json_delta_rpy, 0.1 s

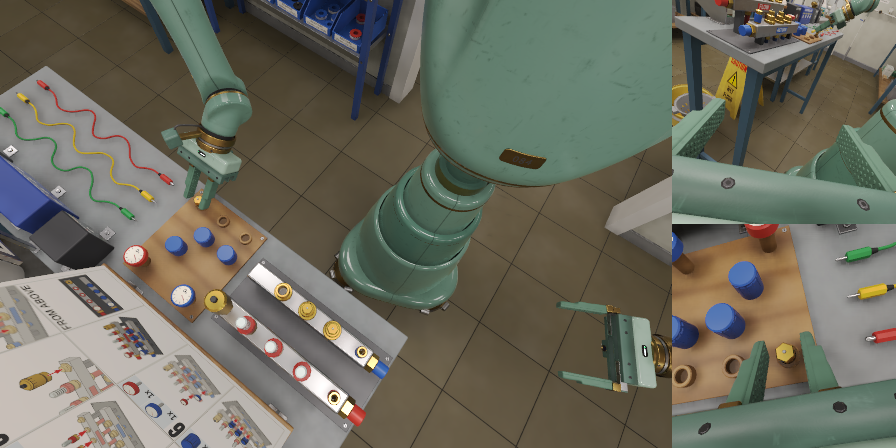R 246 -531 36, 62 -24 -74, -36 -93 0, 32. L 326 215 54, 7 -97 -21, -99 -8 6, 110. Base. Camera 485 -210 673, -38 -5 -92, -26 96 6

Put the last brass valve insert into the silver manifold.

{"right": {"position": {"x": 0.1, "y": 0.1, "z": 0.3}, "grip": 0.00}}
